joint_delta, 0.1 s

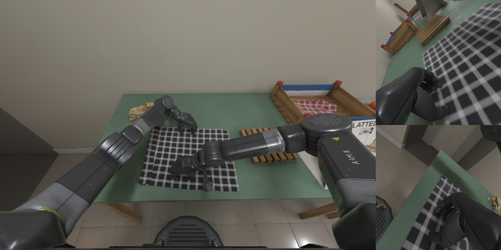R joints 76 29 -114 112 59 -30 9, 304 22 15, 1 2 -100, 7 100 2, 41, tips 14 18 124, 21 75 125, 4 75 126, -13 75 122, -28 77 110. L joints 58 3 -47 37 76 -71 -74, 562 4 16, 1 -2 -100, 0 100 -2, 42, tips 15 -18 125, 21 -75 125, 4 -75 126, -13 -75 122, -28 -77 109. Torso joints 391. Base. Head 0 48. Camera 70 -1 622, 67 0 -74, 0 -100 0

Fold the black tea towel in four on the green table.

R497500498496501506496499t501501501i500499500m500500500r500500500l500500500 L498499501495501501495499t500498500i500501500m500501500r500500500l500500500 B500500500 E501499
